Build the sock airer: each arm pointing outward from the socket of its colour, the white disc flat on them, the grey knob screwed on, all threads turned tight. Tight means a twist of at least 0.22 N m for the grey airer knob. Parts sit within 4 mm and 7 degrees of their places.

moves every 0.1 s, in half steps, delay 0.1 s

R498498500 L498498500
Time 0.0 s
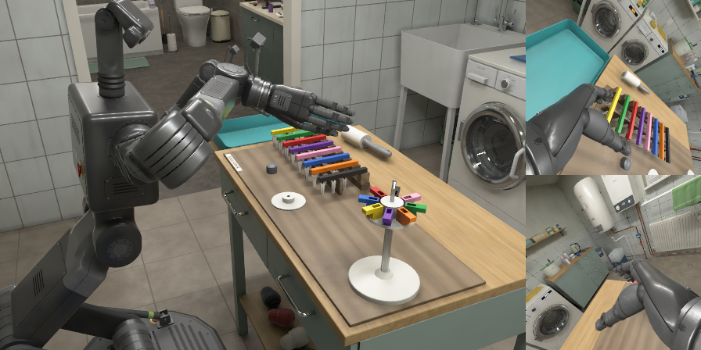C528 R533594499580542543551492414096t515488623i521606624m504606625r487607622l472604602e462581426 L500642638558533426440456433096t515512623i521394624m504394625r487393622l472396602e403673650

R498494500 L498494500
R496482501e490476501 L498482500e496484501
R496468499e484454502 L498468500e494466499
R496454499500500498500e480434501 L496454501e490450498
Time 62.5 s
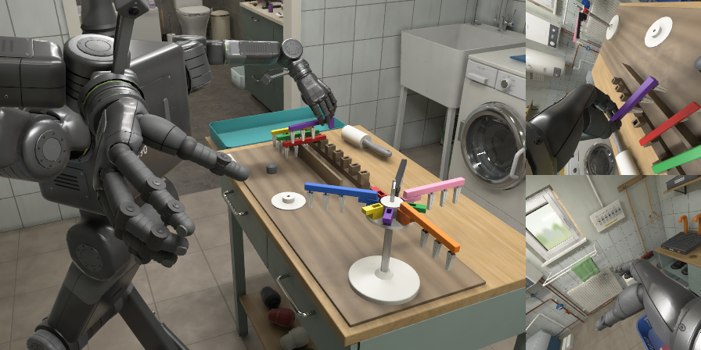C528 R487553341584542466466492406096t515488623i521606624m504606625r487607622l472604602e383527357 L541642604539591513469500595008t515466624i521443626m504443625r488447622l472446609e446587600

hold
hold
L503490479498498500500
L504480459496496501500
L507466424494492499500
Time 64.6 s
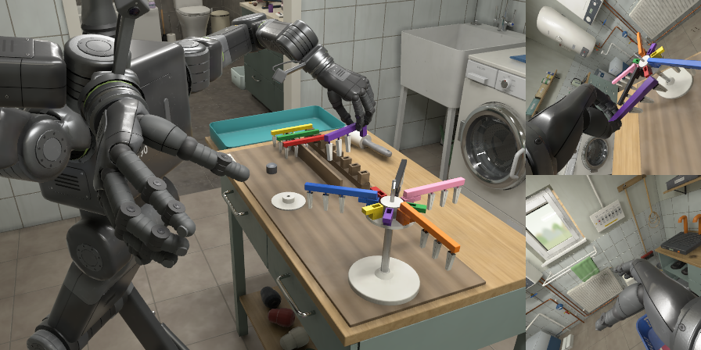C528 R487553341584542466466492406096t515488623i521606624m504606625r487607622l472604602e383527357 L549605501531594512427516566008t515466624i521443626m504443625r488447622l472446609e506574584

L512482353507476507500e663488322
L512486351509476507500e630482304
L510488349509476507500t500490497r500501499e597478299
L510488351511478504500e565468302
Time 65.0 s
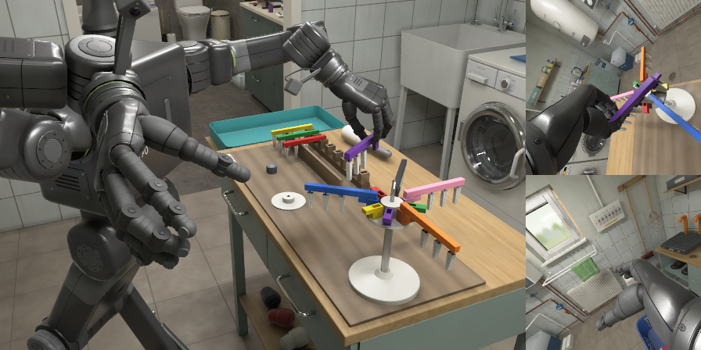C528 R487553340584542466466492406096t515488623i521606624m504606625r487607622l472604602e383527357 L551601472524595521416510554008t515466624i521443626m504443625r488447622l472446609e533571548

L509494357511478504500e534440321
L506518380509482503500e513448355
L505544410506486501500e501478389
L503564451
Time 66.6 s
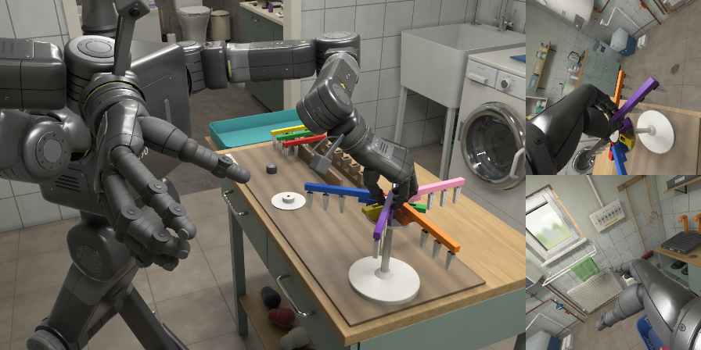C528 R487553340584542466466492406096t515488623i521606624m504606625r487607622l472604602e382527357 L553617442517593532408503540008t515466624i521443626m504443625r488447621l472446609e538570515

hold
hold
hold
L500502502500498500500
L501504504498496500500
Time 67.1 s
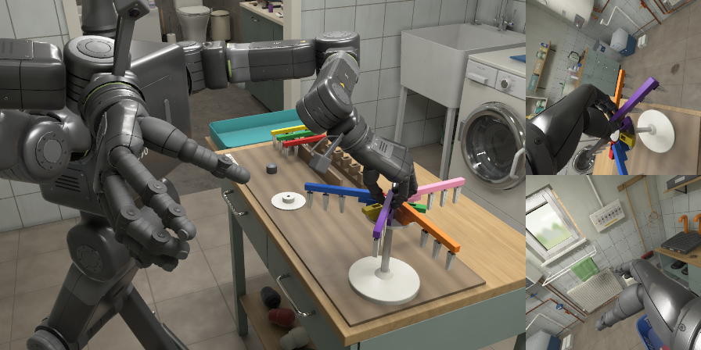C528 R487553340584542466466492406096t515488623i521606624m504606625r487607622l472604602e382527357 L553617442517593532408503539008t515466624i521443626m504443625r488447621l472446609e538570515

L501506504
L501508504
L501512504
L501514504
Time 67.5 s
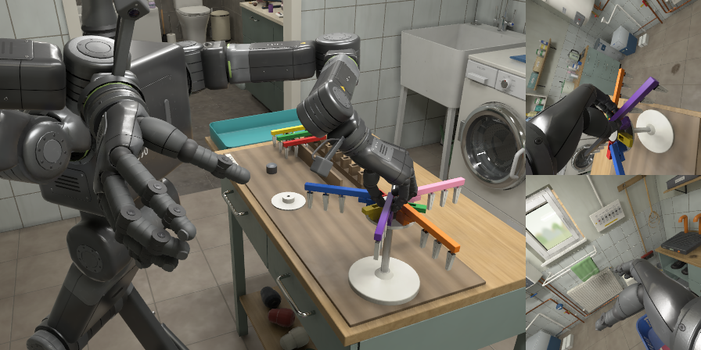C528 R487553340584542466466492406096t515488623i521606624m504606625r487607622l472604602e382527357 L554619443516594531408503538008t515466624i521443626m504443625r488447621l472446609e538571515

L500516502
L498520502
L498520502
L501516504
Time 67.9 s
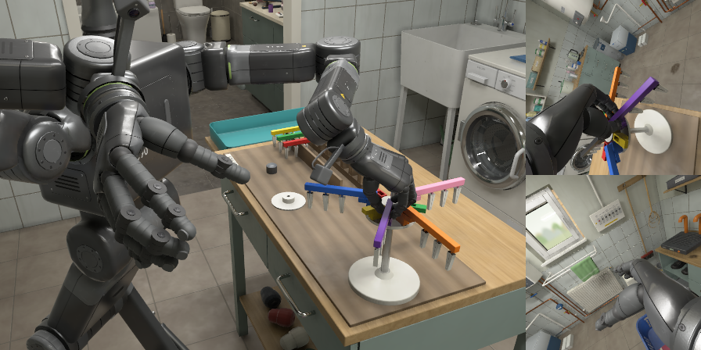C528 R487553340584542466466492406096t515488623i521606624m504606625r487607622l472604602e382527357 L553623443516594531408503538008t515466624i521443626m504443625r488447621l472446609e538573515

L501508504
hold
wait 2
Lt500495499i500504499m500501500
Lt499500500i500501500m500501500
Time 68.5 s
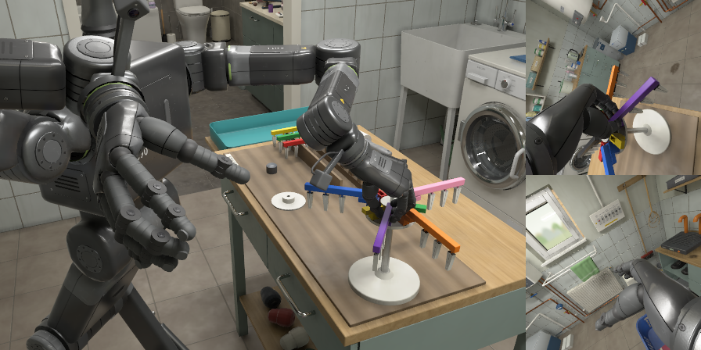C528 R487553340584542466466492406096t515488623i521606624m504606625r487607622l472604602e382527357 L553624443516594531408503538009t514467624i521442626m504442625r488447621l472446609e538574515

L501496504t500501500i500499500m500499500r500499500l500499500
Lt500502500i500498500m500498500r500498500l500498500
Lt500502500i500497500m500497500r500497500l500497500
L498494502t500502500i500497500m500497500r500496500l500496500
L498486500t500508500i500491500m500492500r500488500l500492500
L498472500t500506500m500492500r500488500l500488500e502480498
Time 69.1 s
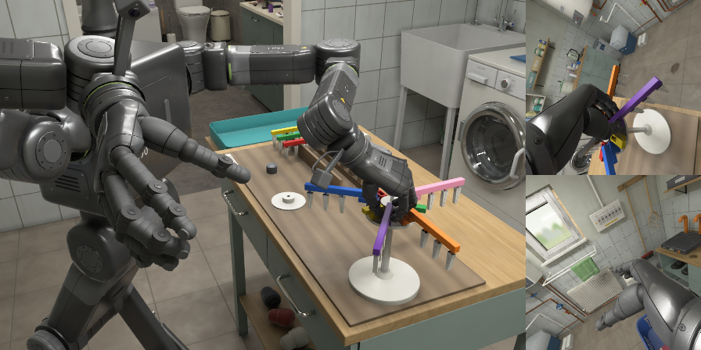C528 R487553340584542466466492406096t515488623i521606624m504606625r487607622l472604602e382527357 L554623443516594531408503538015t514469624i521439626m504439625r488443621l472442609e538573515

L500444502i500494499e498462498
L500422512500502500500l500492500
L497420545498506500500t501500500
L490440582496512499500r500499501
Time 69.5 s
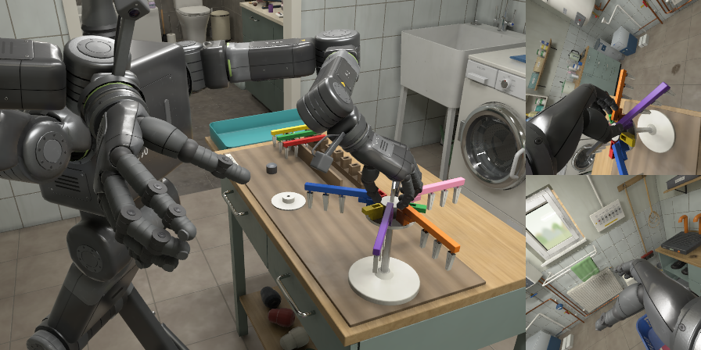C528 R487553340584542466466493406096t515488623i521606624m504606625r487607622l472604602e382527357 L553612444517594531408503539028t514475624i521432625m504432625r488432621l472430609e538566519

L488470619493516497500
L486494636491520495500
L485506642491522495500
L485508640493522495500e422518682
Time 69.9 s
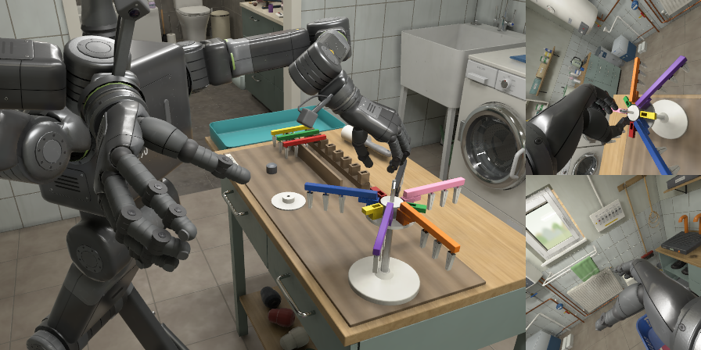C528 R487553340584542466466492406096t515488623i521606624m504606625r487607622l472604602e382527357 L551607466522595524413508549028t515474624i521432625m504432625r488431622l472429609e532568550

L485508640493520495500
L485510640495520497500
L485512640495520497500
L485516640497520494500
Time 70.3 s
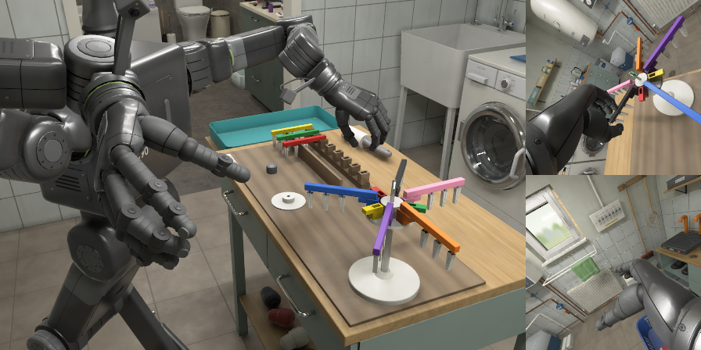C528 R487553340584542466466492406096t515488623i521606624m504606625r487607622l472604602e382528357 L549609493529594516422513561028t515474624i521432625m504432625r488431622l472429609e507573584

L487520640497520494500
L486522638499520496500
L488526635500518498500e311508549
L488530635501518496500e330506524
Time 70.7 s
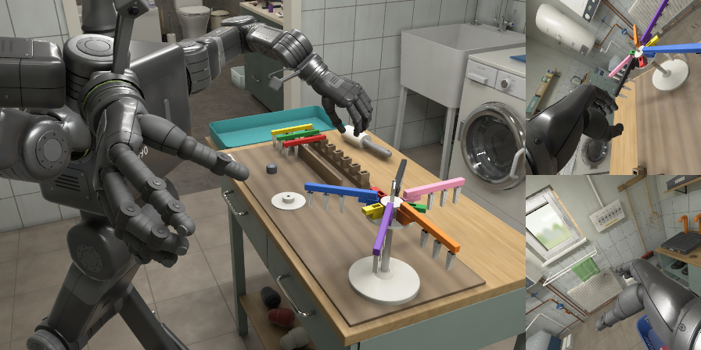C528 R487553341584542466466492406096t515488623i521606624m504606625r487607622l472604602e382527357 L545613521533594510432517571028t515474624i521432625m504432625r488431622l472429609e468576600

Re502496502 L490534633503518495500e357498505
Re498498502 L492538633506520497500e386496495
L492540633508520499500e414510493
L489542631508518499500e434526490
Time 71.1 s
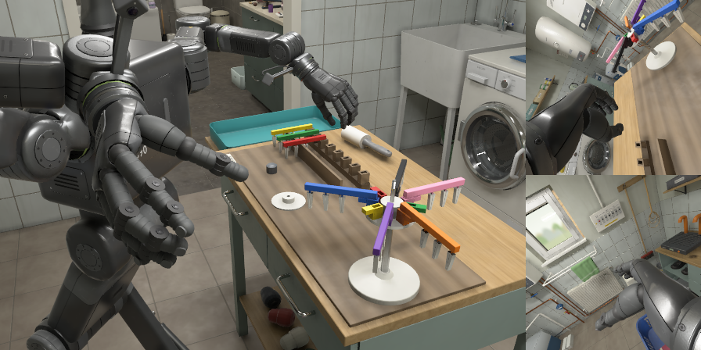C528 R487553340584542466466492406096t515488623i521606624m504606625r487607622l472604602e383527357 L543620547536593507442517579028t515474624i521432625m504432625r488431622l472429609e444576600

L489546629510518499500e450540489
L489550627510518500500e468546491
L490550623510518500500
L490552623512518500500
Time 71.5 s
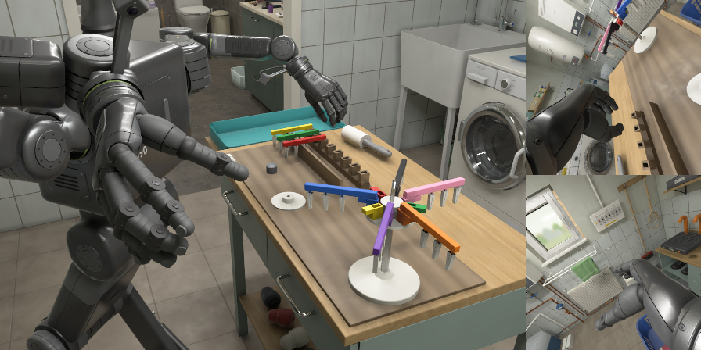C528 R487553341584542466466492406096t515488623i521606624m504606625r487607622l472604602e383527357 L541629573538592508451512586028t515474624i521432625m504432625r488431622l472429609e437585598

L490552623512518500500
L488552623512518502500
L488552623512516502500
L490552621512516502500
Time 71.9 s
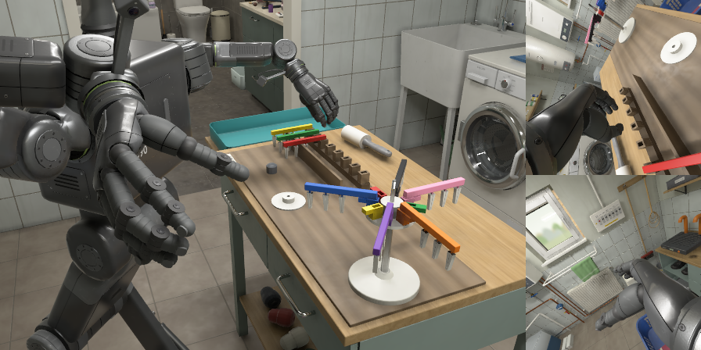C528 R487553341584542466466492406096t515488623i521606624m504606625r487607622l472604602e383527357 L538640598539592510462506592028t515474624i521432625m504432625r488431622l472429609e441590599

L492558596510512502500
L494562568508508501500
L497552535
L500534510
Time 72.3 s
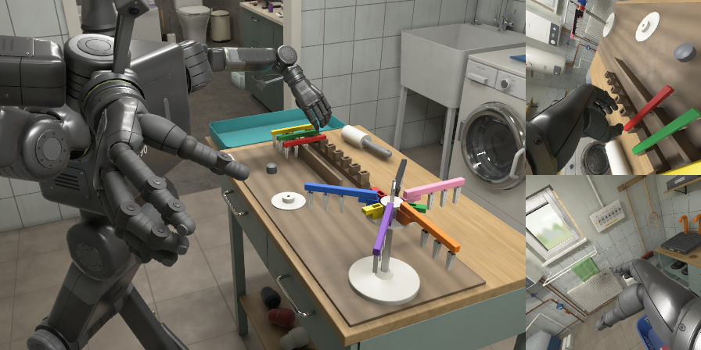C528 R487553341584542466466492406096t515488623i521606624m504606625r487607622l472604602e383527357 L537652616539591512469501595028t515474624i521432625m504432625r488431622l472429609e449594599

L500516500
hold
hold
hold
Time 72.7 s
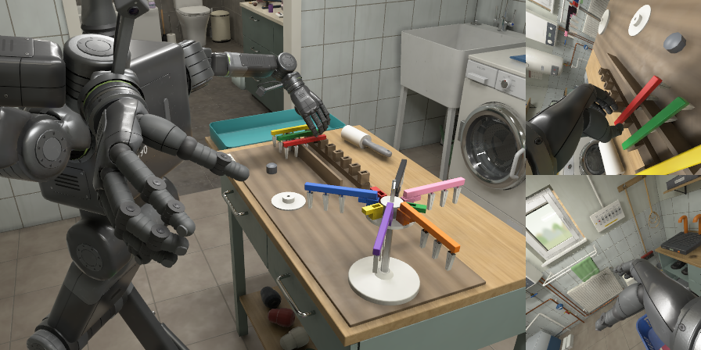C528 R487553341584542466466492406096t515488623i521606624m504606625r487607622l472604602e383527357 L536656617539591512469500595028t515474624i521432625m504432625r488431622l472429609e449594599

hold
hold
L501496494
L503496491
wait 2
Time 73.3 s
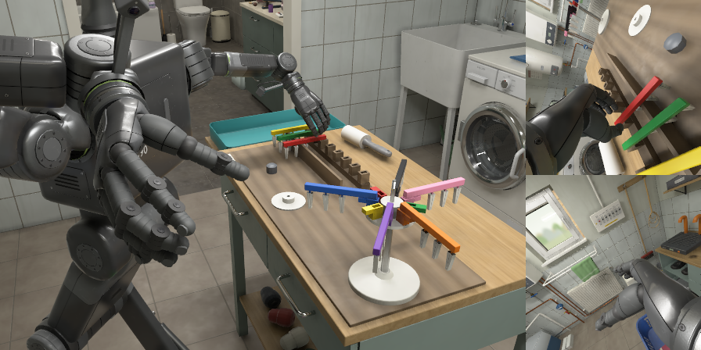C528 R487553341584542466466492406096t515488623i521606624m504606625r487607622l472604602e383527357 L537655616539591512469500595028t515474624i521432625m504432625r488431622l472429609e449594599

hold
L499510496t500496500i500504500m500504500r500504500l500504500
L499520496500502502500t500495499i500501500m500502499r500506500l500506500
L499526496t500498500m500502500r500503500l501502500
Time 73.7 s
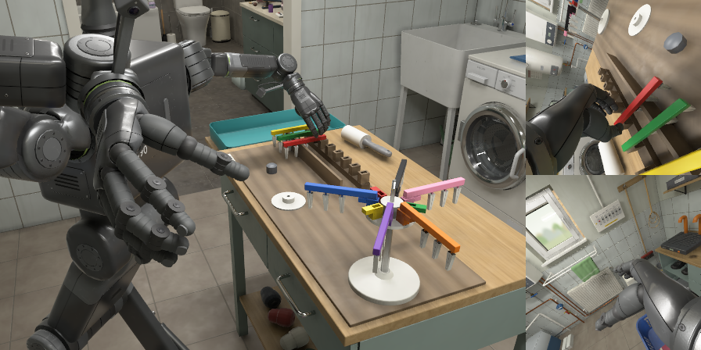C528 R487553341584542466466492406096t515488623i521606624m504606625r487607622l472604602e383527357 L536658616539591512470500595023t515472624i521434625m504434625r488434622l472432609e449595598

L501522496t500496500i500504500m500505500r500506500l501505500
L500516498i500504500m500504500r500506500l500506500
L500508498t500496500m500505500l500505500
Lt500496500i500504500m500505500r500506499l500505500
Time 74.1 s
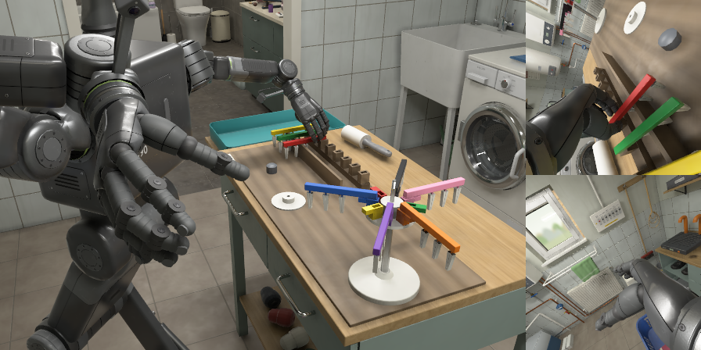C528 R487553341584542466466492406096t515488623i521606624m504606625r487607622l472604602e383527357 L536661616538592512470500595015t515468624i521437625m504438625r488441622l472438609e450597598

Lt500496500i500504500m500505500r500506500l500506500
L502498498t500496500i500504500m500505500r500506500
Lt500501500i500504500m500501500r500505500l500506500
Lt500498500i500501500r500501500l500502500
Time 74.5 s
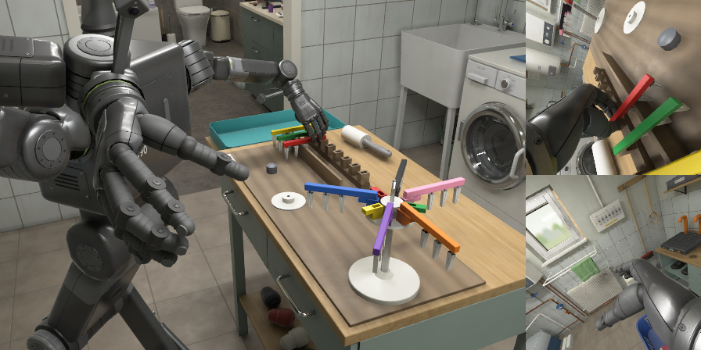C528 R487553341584542466466492406096t515488623i521606624m504606625r487607622l472604602e383527357 L536661616538592512470500595010t515466625i521441625m504442626r488448622l472444609e450597598

Lt500494498i500502499m500502499
L502492498t501488497i500503499m500503499
L502482498t501487496i500505498m500504498
L502462498t501489496
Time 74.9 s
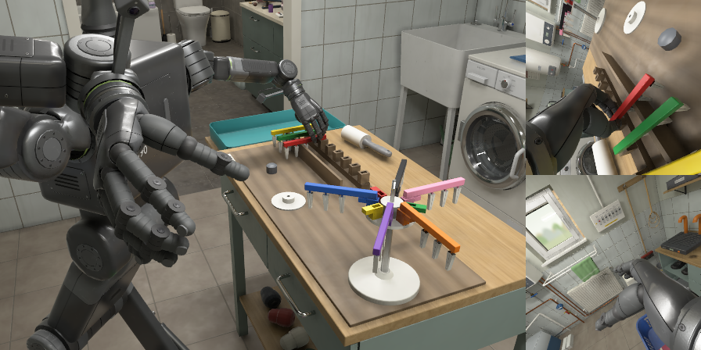C528 R487553341584542466466492406096t515488623i521606624m504606625r487607622l472604602e383527357 L537660616538592512470500595008t516464624i521441625m504442626r488447622l472445609e450596598

L499444496t501489497i499507498m501506498r500501500l500501500
L499428496
L501422496
L502432498
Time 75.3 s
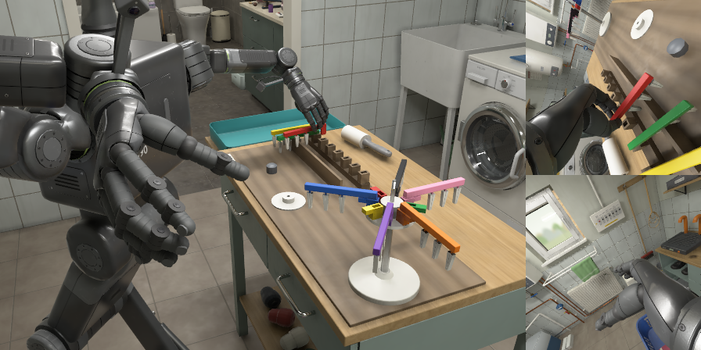C528 R487553341584542466466492406096t515488623i521606624m504606625r487607622l472604602e383527357 L536648616538592512470500595007t516464625i521441626m504443626r488448622l472446609e448591599

L502452498
L502474498
hold
hold
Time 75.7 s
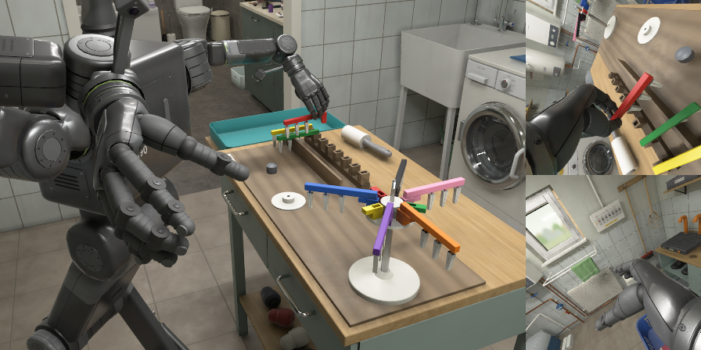C528 R487553341584542466466492406096t515488623i521606624m504606625r487607622l472604602e383527357 L536642616538592512470500595007t516464625i521441626m504443626r488448622l472446609e447589599

hold
L503490481502504500500
L506480459504510501500
L509466424509522505500
L513454395513530506500
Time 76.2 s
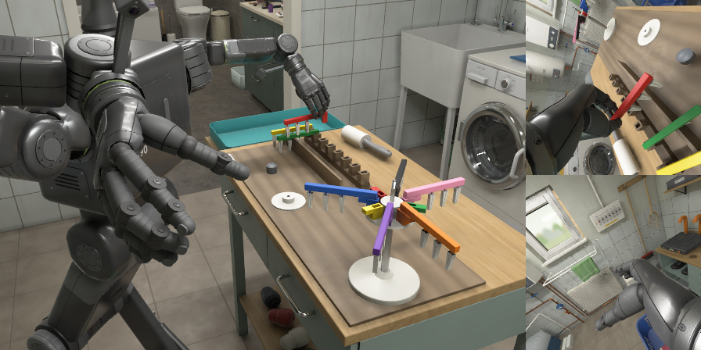C528 R487553341584542466466492406096t515488623i521606624m504606625r487607622l472604602e383527357 L537639611538592512474498597007t516464625i521441626m504443626r488448622l472446609e446587600

L518446374513536506500t499489496
L517444368513538506500
L516444366511540508500
L516446366511542508500
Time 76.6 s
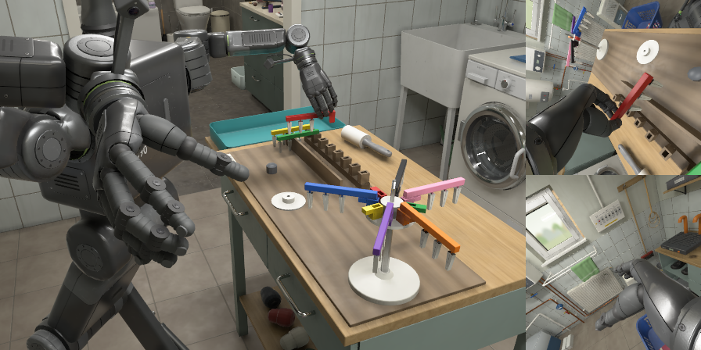C528 R487553340584542466466492406096t515488623i521606624m504606625r487607622l472604602e383527357 L540629587537592512499488599007t516464624i521441626m504443626r488448622l472446609e451581601

L516450366509542509500
L518450364509542509500
L518452364507542509500
L518454364505542509500
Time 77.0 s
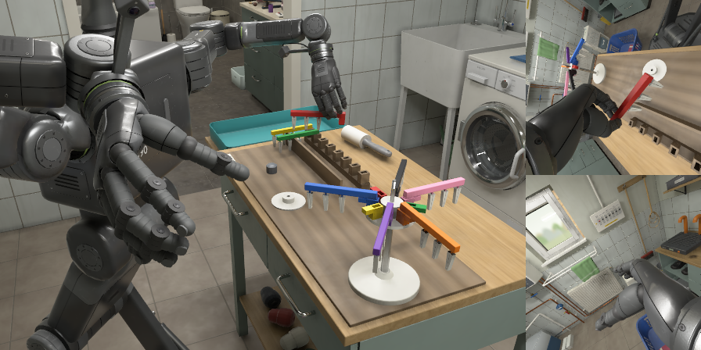C528 R487553341584542466466492406096t515488623i521606624m504606625r487607622l472604602e383527357 L543619560535593508528482594007t516464624i521441626m504443626r488448622l472446609e467577600

L518458362501544510500
L518460362499544508500
L520464362497546509500
L520468362493546509500
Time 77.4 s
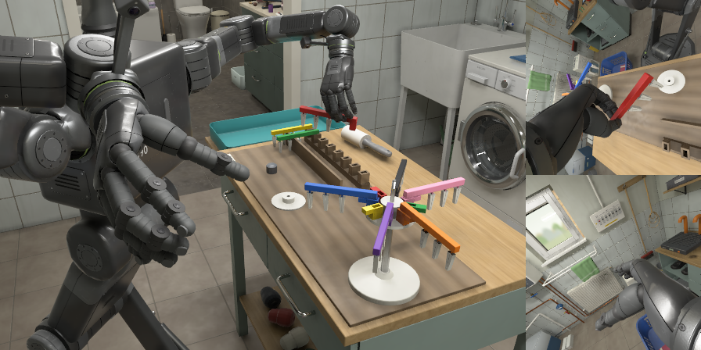C528 R487553341584542466466492406096t515488623i521606624m504606625r487607622l472604602e382527357 L546611533530595500556483581007t516464624i521441626m504443626r488448622l472446609e491574593

L520476362489546510500
L519478360487548508500e609482417
L520482362485548506500e602480410
L520484362482548505500
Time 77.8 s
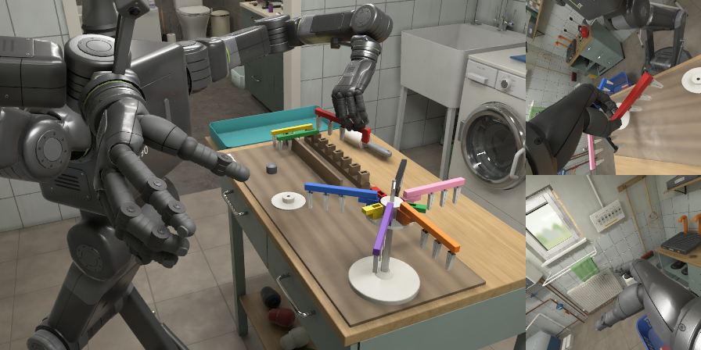C528 R487553340584542466466492406096t515488623i521606624m504606625r487607622l472604602e382527357 L549607505522596484580492559007t515464624i521441626m504443626r488448622l472446609e514571577

L516492366480546503500
L514502377482542501500
L511530413486530500500
L505556455492516499500e523516464
